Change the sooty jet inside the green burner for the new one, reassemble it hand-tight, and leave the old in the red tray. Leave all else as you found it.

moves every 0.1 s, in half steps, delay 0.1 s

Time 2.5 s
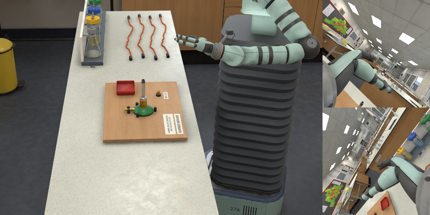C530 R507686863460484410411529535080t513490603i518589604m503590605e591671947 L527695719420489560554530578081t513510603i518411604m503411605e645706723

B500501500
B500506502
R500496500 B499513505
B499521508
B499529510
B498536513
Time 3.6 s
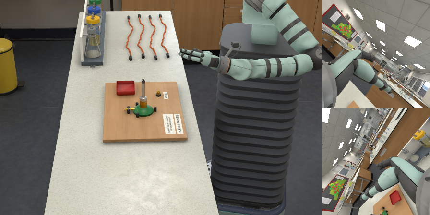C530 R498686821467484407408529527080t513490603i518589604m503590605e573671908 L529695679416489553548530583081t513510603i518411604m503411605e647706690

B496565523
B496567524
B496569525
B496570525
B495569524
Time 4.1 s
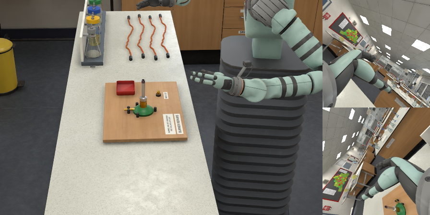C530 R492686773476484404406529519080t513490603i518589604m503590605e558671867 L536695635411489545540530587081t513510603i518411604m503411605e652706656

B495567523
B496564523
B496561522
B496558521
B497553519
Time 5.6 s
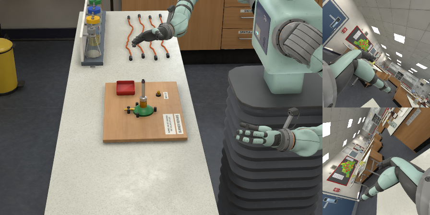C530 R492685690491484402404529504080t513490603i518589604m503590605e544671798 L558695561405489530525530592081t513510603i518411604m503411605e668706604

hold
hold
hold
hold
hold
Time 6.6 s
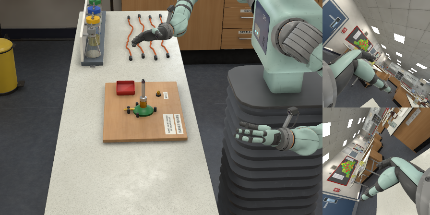C530 R492685691491484402404529504080t513490603i518589604m504590605e543670798 L558695561405489530525530592081t513510603i518411604m503411605e668706604

hold
hold
hold
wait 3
R500498500495500495500
R499498502489502488500
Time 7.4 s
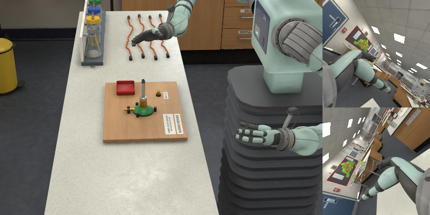C530 R492685691491482402405530503080t513490603i520589604m505590605e543671798 L558695561405489530525530592081t513510603i518411604m503411605e668706604

R497498503483504482500e500508498
R497498503475506473500
R495498505467508467500e503522497
R492500508459510461500e503522497
R491504513451510452500e507530496
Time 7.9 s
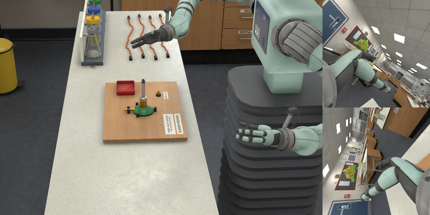C530 R490685692477461411417555497080t513490603i520589604m505590605e544676797 L558695561405489530525530592081t513510603i518411604m503411605e668706604

R491506515443512446500e510538498
R488510519438514441500e511540495
R487516524431516437500e516544496
R488522528424518432500e519546495
R489530532417518430500e521548495
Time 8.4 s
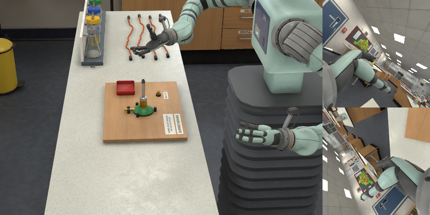C530 R485689699436441450456580460080t513490603i520589604m505590605e548687796 L558695561405489530525530592081t513510603i518411604m503411605e668706604

R492536533410520429500e525550494
R497544536406524428500e531554492
R501550537400526428500e535552491
R505554536396530431500e537552491
R511556536395532433500e541552490
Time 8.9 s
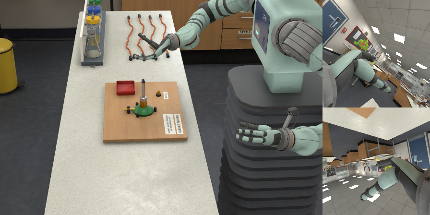C530 R484703711402483512483533407080t513490603i520589604m505590605e557701794 L558695561405489530525530592081t513510603i518411604m503411605e668706604

R515558535392534436500e545550491
R518558533390538439500e549548490
R522554530391542442500e550544488
R526550529392546448500e552542487
R526546531396550456500e555538489
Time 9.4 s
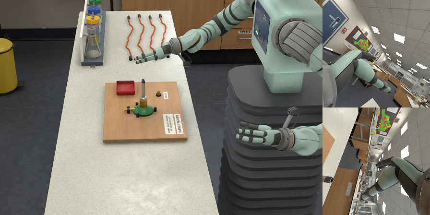C530 R490722720423560523445456429080t513490603i520589604m505590605e571714792 L558695561405489530525530592081t513510603i518411604m503411605e668706604

R526542531402552460500e554534487
R526538531405552464500e554532487
R524534531410552469500e552528487
R520532532418554475500e550524488
R521526534427554479500e548518486
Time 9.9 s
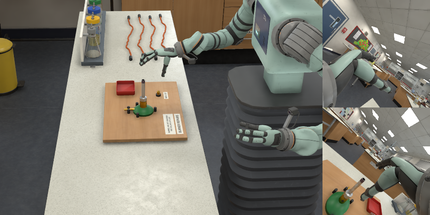C530 R498734728451586485413453514080t513490603i520589604m505590605e586722789 L558695561405489530525530592081t513510603i518411604m503411605e668706604

R521524534434550481500e546516487
R518522531441546486500e540514488
R515518529450544490500e534512489
R513514528459538492500e530508488
R512512524465532492500e527506491
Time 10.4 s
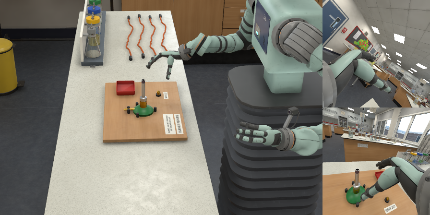C530 R503739735450578462425483564080t513490603i520589604m505590605e595725786 L558695561405489530525530592081t513510603i518411604m503411605e668706604

R511510520474526494500e521506493
R506508515483518496500e513504495
R502504508489510499500e507502496
Re503500497
R499498502500502500500
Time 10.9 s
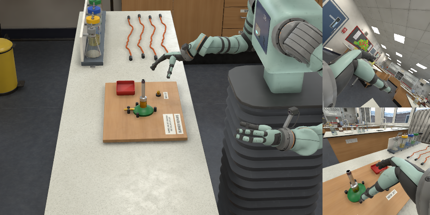C530 R505741739445572457438500578080t513490603i520589604m505590605e600726785 L558695561405489530525530592081t513510603i518411604m503411605e668706604

hold
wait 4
R498496500
hold
R498498500
hold
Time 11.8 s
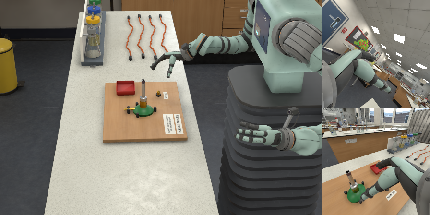C530 R505741739445572457438500579080t513490603i520589604m505590605e600726784 L558695561405489530525530592081t513510603i518411604m503411605e668706604

hold
R495500497501500498500t500504501i500493501m500496500
R492500494t500509501i500487501m500490500
R486500487503502495500t500511501i500486501m500488500
R481502482504504493500t500513500i500489500m500488500
R479506481506504492500t500510500i500496500m500490500
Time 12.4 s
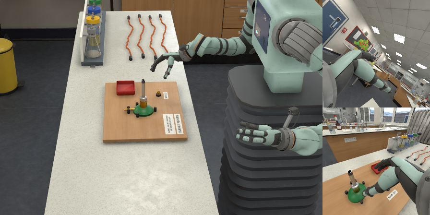C530 R503742737447574459439500580065t513499605i520575606m505579605e598728782 L558695561405489530525530592081t513510603i518411604m503411605e668706604

R481508482506504492500t500504500i500497500m500495500e468512471
R482510486504504493500t500502500i500499500m500499500
R483514488504504493500t500509500i500495500m500497500
R485518489504504493500t500502500i500499500m500498500
R487518491505504495500t500507500i500497500m500495500
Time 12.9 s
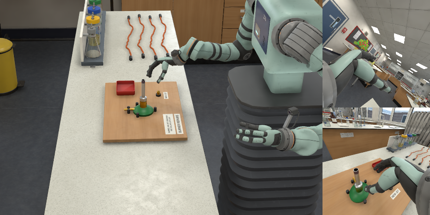C530 R498746732451580466443500582047t513510605i520569606m505571605e589732772 L558695561405489530525530592081t513510603i518411604m503411605e668706604

R490514494503502495500t500498500i500501500m500499500
R493508498501502498500
R496504501m500502500
Rt500498500m500501500
hold
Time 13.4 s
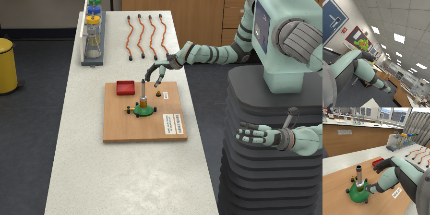C530 R496749731452582468444500583049t513509605i520570606m505570605e588732770 L558695561405489530525530592081t513510603i518411604m503411605e668706604

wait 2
R495504497
R492510494
R487520489
R482530486t500502500i500498500m500497500e481498497
R479534482t500504500m500498500
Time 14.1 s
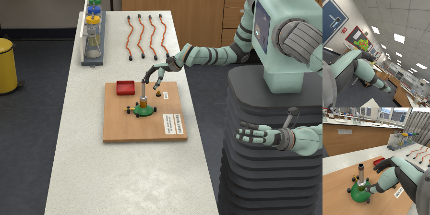C530 R495752730452582468444500583049t513508605i520570606m505570605e586732768 L558695561405489530525530592081t513510603i518411604m503411605e668706604

R478536485t501519497i499491499m500491498
R478534487t500503500i500497500m500497500
R481528488t501513498i500492499m500492499
R487520491500498498500t499494501i501502500m500502501
R493512496
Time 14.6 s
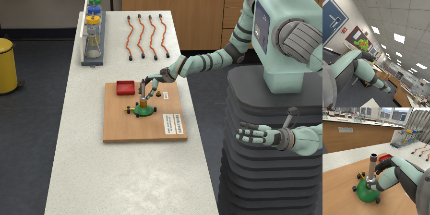C530 R488762725452582468444500583029t513520604i520562605m505562605e581732766 L558695561405489530525530592081t513510603i518411604m503411605e668706604

R496506501500500500500t499492501
Rt500496500m500501500
hold
hold
R500498500t500504500i500497500m500497500
Rt500506500i500495500m500495500
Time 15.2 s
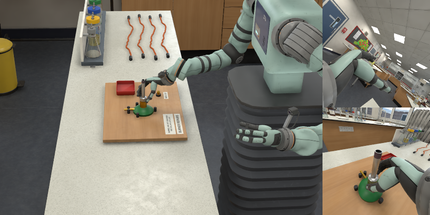C530 R488763725453582468444500583039t512513604i520565605m505565605e580732765 L558695561405489530525530592081t513510603i518411604m503411605e668706604

Rm500495500
Rt500505500i500495500m500495500
Rt500504500i500496500m500495500
Rt500504500i500496500m500495500
Rt500499500i500495500m500495500
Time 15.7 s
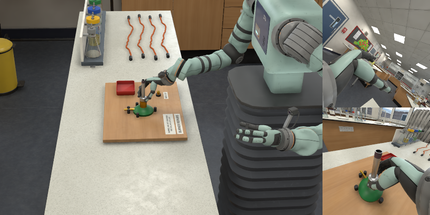C530 R488763725453582468444500583026t513520605i520558605m505558605e580732765 L558695561405489530525530592081t513510603i518411604m503411605e668706604

Rt500499500m500500499
Rt501506499i499498500m500497499
Rt502520495i499494498m500492497
Rt503530489i498488496m499486495
Rt503532487i498486495m499485494
R499498502500498500500i498485495m499484493
R499498502500492500500
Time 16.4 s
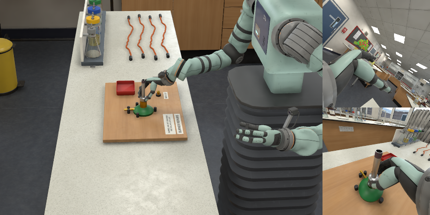C530 R488763725453582468444500583021t513522604i520556605m504556605e580732766 L558695561405489530525530592081t513510603i518411604m503411605e668706604

R499498504500484500500t503531487e492486535
R497498505500474500500
R497498503500468500500
R497496503498466499500
R497496503498466499500
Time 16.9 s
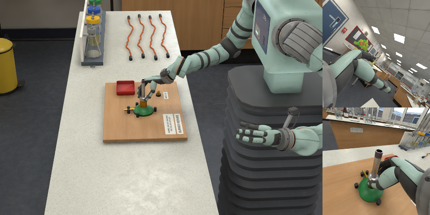C530 R488763725461582459428500569021t514522605i520556605m504555604e577727778 L558695561405489530525530592081t513510603i518411604m503411605e668706604

R496498501500466500500t500531486m501486495
R498496500500466500500e475460549
R498496500498466500500
R496496501498464499500
R496496501500464498500t497531486m501487496
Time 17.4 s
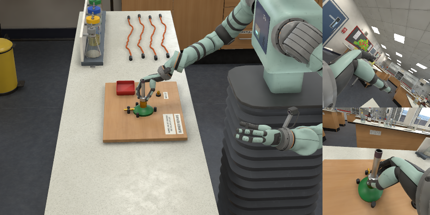C530 R488764725476582449409500542020t516522605i520555605m504555604e571716790 L558695561405489530525530592081t513510603i518411604m503411605e668706604

R496496501500468500500
R496496501498472500500
R498498500500478500500
R499498502500488500500
hold
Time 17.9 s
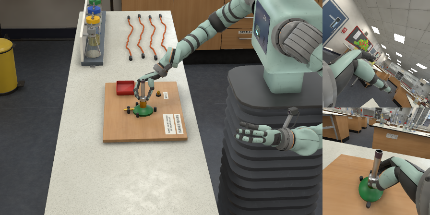C530 R487763725490582444402500518021t512522604i521555605m505556605e565707796 L558695561405489530525530592081t513510603i518411604m503411605e668706604

hold
Rt500524491i498489496m499488495
Rt500508498i499496499m500496499
Rt500499500i500501500m500501500
Rt500499500i500501500
Rt500499500i500502500m500502500
Rt500499500i500502500m500502500
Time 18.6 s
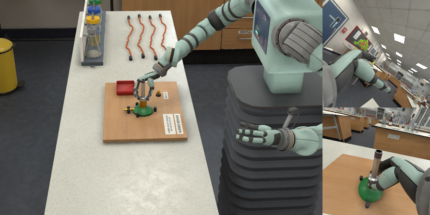C530 R487763725490582444401500517025t513520605i521557605m505558605e565707796 L558695561405489530525530592081t513510603i518411604m503411605e668706604

Rt500495500i500506500m500506500
Rt500494500m500505500
Rt500497500i499503500m500503500
hold
Rt500501500
R501492498503506497500
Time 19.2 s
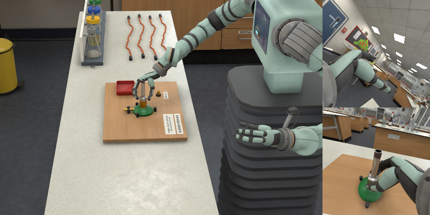C530 R487763725490582444401500517035t513515605i520563605m505563605e565707796 L558695561405489530525530592081t513510603i518411604m503411605e668706604

R501486498507514496500
R501478498512524497500
R503468497517534496500e502526473
R503466495521540493500e490530459
R501468494524542490500t500503500i500497500m500497500e482534445
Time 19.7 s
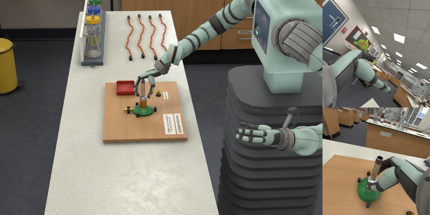C530 R488759725484587454406501534035t513515605i520563605m505563605e566711792 L558695561405489530525530592081t513510603i518411604m503411605e668706604

R499474494525542486500t500505500i500495500m500495500
R499480494527540483500t500505500i500495500m500495500
R499486494526538479500t500508499m500496499
R497490495525538477500t500502500m500498500
R497490495523536478500t500508498i500496499m500496499
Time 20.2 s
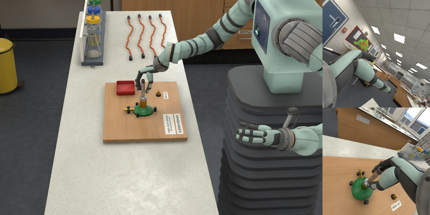C530 R487753725486598484429501570022t513522604i520557605m505557605e559722767 L558695561405489530525530592081t513510603i518411604m503411605e668706604

R497490497519532479500t500499500i500499500m500500501
R498494499514524482500i500501500m500501500
R500496498509516487500t500496501
Ri500501500
hold
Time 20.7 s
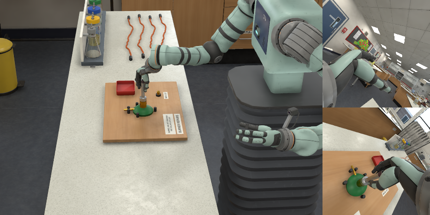C530 R487752724500600499447501585022t513522604i520557605m505557605e557725750 L558695560405489530525530592081t513510603i518411604m503411605e668706604

R500498502502500500500
hold
hold
Rt500503500i500498500m500498500
Rt500506500i500495500m500495500
hold
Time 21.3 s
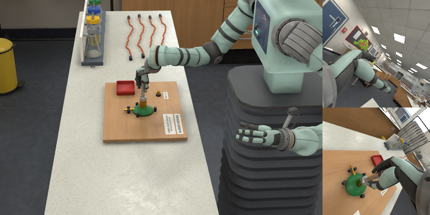C530 R487752724500600500447500585021t513523605i520556605m505557605e557725749 L558695561405489530525530592081t513510603i518411604m503411605e668706604

Rt500505500i500495500m500495500
Rt500505500i500495500m500495500
Rt500504500i500495500m500495500
R500498502t500505500i500495500m500497500
Rt500503499i500499499m500499499
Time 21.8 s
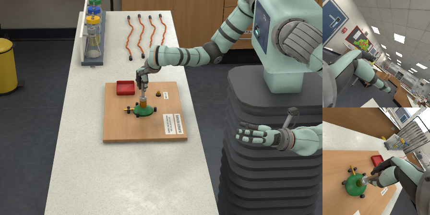C530 R487752724500600500447500585008t513529605i520550606m505550606e557725749 L558695561405489530525530592081t513510603i518411604m503411605e668706604

Rt501508497i499497498m500497498
Rt501513495i498495498m500494497
Rt501513495i498494498
Rm499493497
Ri499494498
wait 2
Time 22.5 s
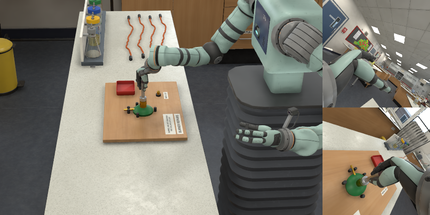C530 R487752724500600500447500585006t513531604i520549605m505550605e557725749 L558695561405489530525530592081t513510603i518411604m503411605e668706604

hold
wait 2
R500498502498496500500e495496514
R500496502498472500500e492490549
R501496504500446500500
R501498504500420500500
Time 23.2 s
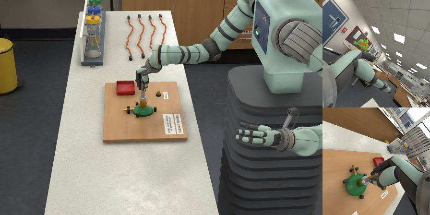C530 R487752724500600500435500576005t514531604i520549605m504549605e556724754 L558695560405489530526530592081t513510603i518411604m503411605e668706604

R501498504500400498500
R501498504500392498500e488422627
R501498504498392499500
R501498504498390499500t498512496i499494498m501495498
R500498502498390499500
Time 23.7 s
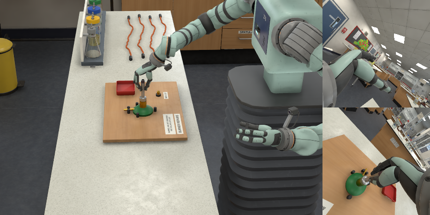C530 R488752724500600501402501480005t515531604i520549605m504549605e553703790 L558695561405489530526530592081t513510603i518411604m503411605e668706604

R500498502498390499500
R500498502498392499500
R499498502500396500500
R497498503500398500500
R496498501498396499500
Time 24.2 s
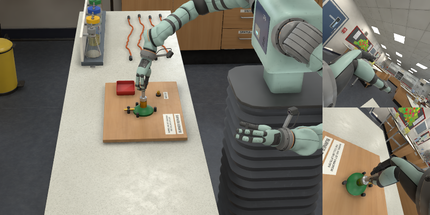C530 R488752725500600502465502406005t514531604i520549605m505550605e546689793 L558695561405489530525530592081t513510603i518411604m503411605e668706604

R496498499498392499500
R498498499498390500500
R498498499498390500500
R497498497500390498500
R499498496502392500500
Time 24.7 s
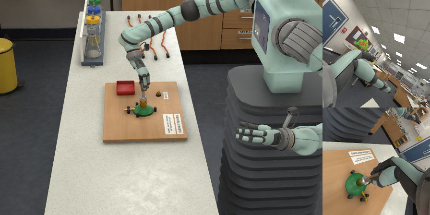C530 R487752725500600499563500422005t514531604i520549605m505550605e532690772 L558695561405489530525530592081t513510603i518411604m503411605e668706604

R500496498502392501500t498511496m500493497
R500496498502390500500
R501498498502390500500
R501496498500394500500
R501496498500408500500
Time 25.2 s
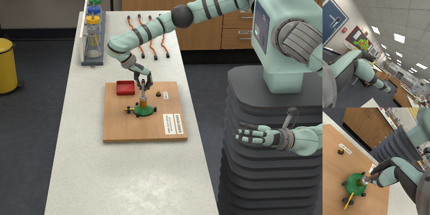C530 R487752724500600499599500513006t514531604i520549605m506550605e525687750 L558695561405489530525530592081t513510603i518411604m503411605e668706604

R502498500502426501500t498509497i499496499m499494498
R502498500502456501500t499504499i500498499m500498499
Rt500499500i500501500m500501500
Rt500499500
Rt500498500i500502500m500502500
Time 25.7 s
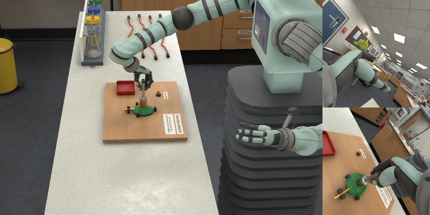C530 R487752724500600500588500547009t514529605i521550605m506551605e525688748 L558695561405489530525530592081t513510603i518411604m503411605e668706604

Rt500498500i500502500m500503500
R500496502t500497500i500503500m500504500
Ri499503500
Rm500501500
Rt499498500i500501500
hold
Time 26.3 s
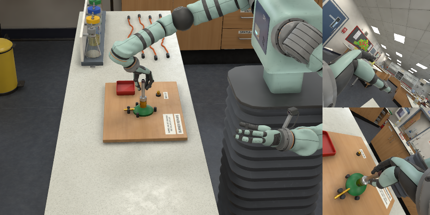C530 R487752724500600500588500547016t514526604i520554605m506555605e525688748 L558695561405489530525530592081t513510603i518411604m503411605e668706604

hold
R502498501
R502498501498502500500t499498500i500502500m500502500
R500498502498524500500t500496500i500503500m500503500
R501498504500552500500
R501498504500580500500t500498500
R501496504500598500500
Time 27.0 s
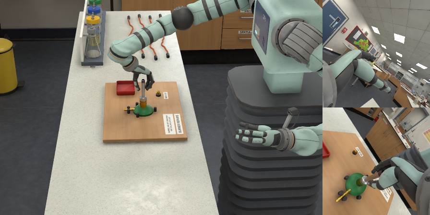C530 R487752724499600500598501520022t513522605i520557605m506557605e525687750 L558695561405489530525530592081t513510603i518411604m503411605e668706604

R503498503500604500500
R503498503498608500500e518506588
R503496503498608500500
R503496503498608500500
R503498503498606500500
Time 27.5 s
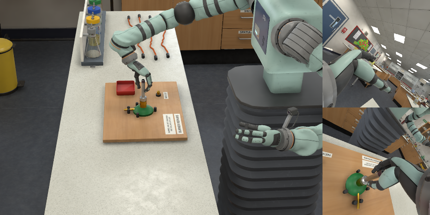C530 R487752725500600501569501427023t513522605i520557605m506557605e532689773 L558695561405489530526530592081t513510603i518411604m503411605e668706604

R502498501498608500500
R502496501499608502500
R504496501499608502500
R504498501499606502500
R506498499498602500500
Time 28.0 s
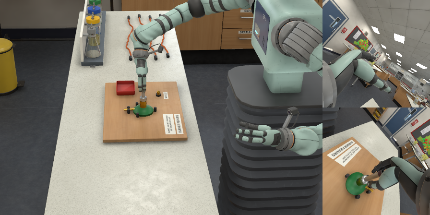C530 R487752725500600502472502404023t513522605i520557605m506557605e546688793 L558695561405489530526530592081t513510603i518411604m503411605e668706604

R505498495498600500500e535530516
R503498495499604502500
R500496498499610502500
R498496500500610502500
R498496500500608502500
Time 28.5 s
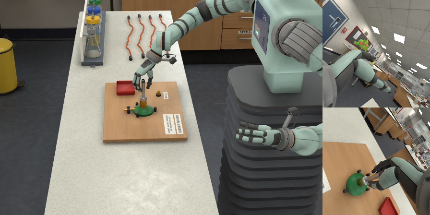C530 R488752724501600500404501472023t513522605i520557605m506557605e552702790 L558695561405489530525530592081t513510603i518411604m503411605e668706604

R500496498502608501500
R500498498502610501500
R500498500502608501500
R502498500504592499500
R502500500504572499500
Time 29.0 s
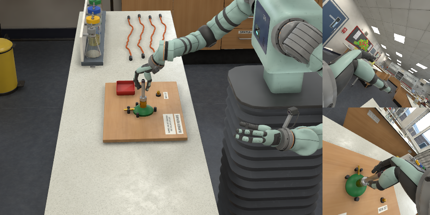C530 R487751724500600499426501567023t513522605i520557605m506557605e554721762 L558695561405489530525530592081t513510603i518411604m503411605e668706604

R502500500502544500500
R504500499501516498500
hold
R501498504502500500500
R500498502
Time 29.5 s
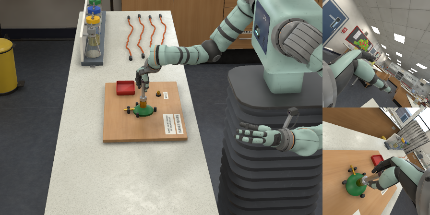C530 R488752724501600500447501585023t513522605i520557605m506557605e555724752 L558695561405489530525530592081t513510603i518411604m503411605e668706604

hold
hold
hold
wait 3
R501498504
hold
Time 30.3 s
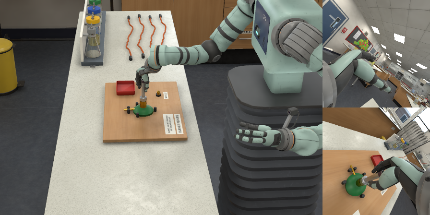C530 R488752724501600500447500585023t513522605i520557605m506557605e555724752 L558695561405489530525530592081t513510603i518411604m503411605e668706604

hold
Rt500502500i500498500m500498500
Rt500506500i500495500m500495500
Rm500495500
Rt500505500i500495500m500495500
Rt500505500i500494500m500495500
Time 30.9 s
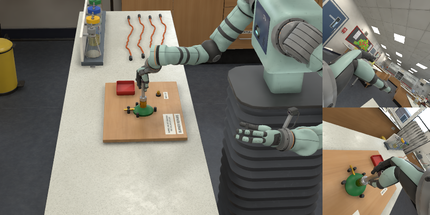C530 R488752724501600500447500585013t513527605i520552605m506552605e555724752 L558695561405489530525530592081t513510603i518411604m503411605e668706604

Rt500504500i500494500m500495500
Rt499500500i499494500m500495500
Rt500502499i499498499m500499499
Rt500508497i499496498m500497498
R502498500t501514495i499494497m499496497
Rt502515495i498493497m499494497
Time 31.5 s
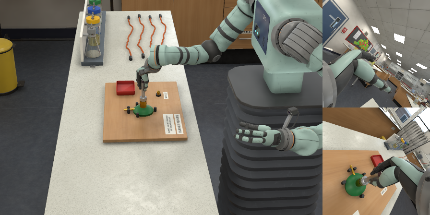C530 R488752724501600500447500585007t513529604i521548605m506549605e556724752 L558695561405489530525530592081t513510603i518411604m503411605e668706604

hold
Rt502513496
Ri498492497
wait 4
R500496502500498500500
R500496502500478500500
R500496502500450500500
R501496504498424500500
